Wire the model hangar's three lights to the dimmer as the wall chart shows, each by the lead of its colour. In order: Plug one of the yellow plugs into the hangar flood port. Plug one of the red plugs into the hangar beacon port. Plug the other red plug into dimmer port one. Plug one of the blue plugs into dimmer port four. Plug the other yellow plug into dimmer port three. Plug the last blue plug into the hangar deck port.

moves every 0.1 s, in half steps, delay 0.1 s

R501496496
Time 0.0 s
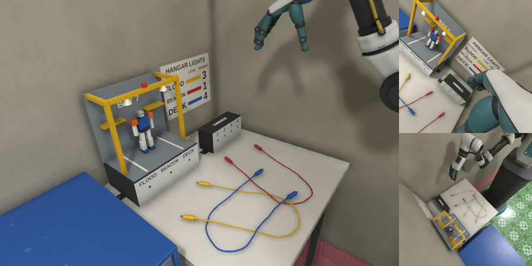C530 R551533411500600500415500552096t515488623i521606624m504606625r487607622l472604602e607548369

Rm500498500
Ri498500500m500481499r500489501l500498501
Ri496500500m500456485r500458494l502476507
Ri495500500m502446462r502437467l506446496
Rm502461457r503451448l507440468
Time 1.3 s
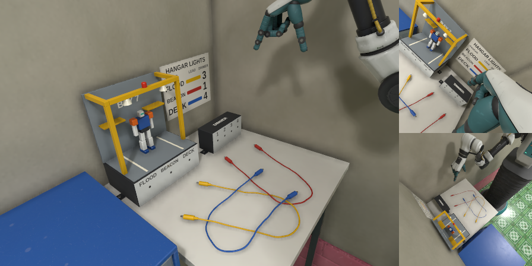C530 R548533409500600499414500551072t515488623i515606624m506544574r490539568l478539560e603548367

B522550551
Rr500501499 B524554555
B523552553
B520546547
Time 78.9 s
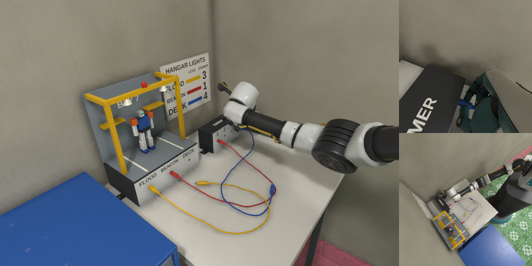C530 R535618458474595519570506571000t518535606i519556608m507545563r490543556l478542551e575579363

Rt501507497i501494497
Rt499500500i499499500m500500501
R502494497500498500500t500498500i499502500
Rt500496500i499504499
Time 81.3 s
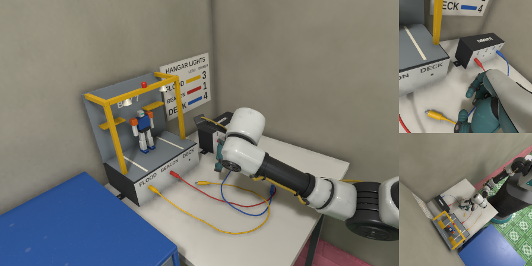C530 R508612396469595504513500599013t517527606i517567608m506543574r490540566l478539560e583605337

hold
hold
R502496497
hold
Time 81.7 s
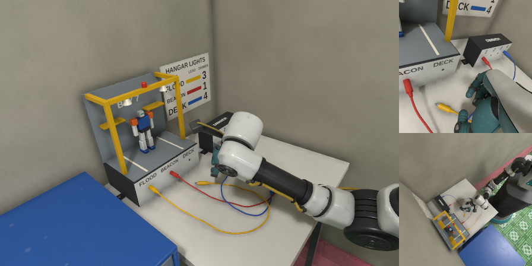C530 R504613392469595502507500600013t517527606i517567608m506543574r490540566l478539560e581606335

R490506497502500501500
R476524499502498501500
R463544500
R461558499
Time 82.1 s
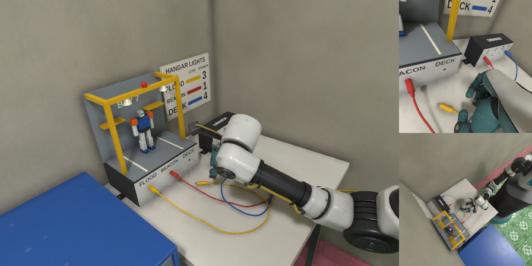C530 R502615392468595502507500600013t517527606i517567608m506543574r490540566l478539560e580606333

R471558499
R486548499
R496530499
hold
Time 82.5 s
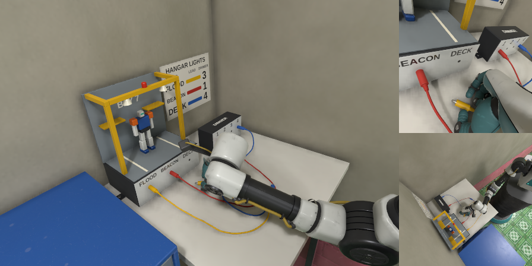C530 R496626392468595502506500600013t517527606i517567608m506543574r490540566l478539560e576608328

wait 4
R500498497t500500501
hold
hold
Rt500501501i500499500
Rt500505500i500495500
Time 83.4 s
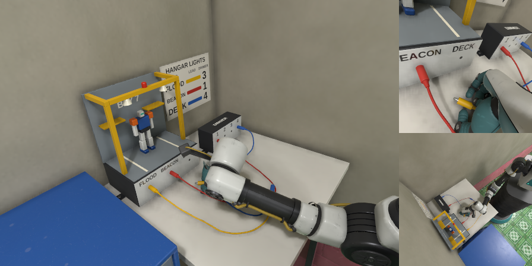C530 R496628392468595502506500600013t517527606i517567608m506543574r490540566l478539560e577608328

hold
R500500500500502500500i500495500
Ri501495500
R501498498500502500500t500501500i501495500
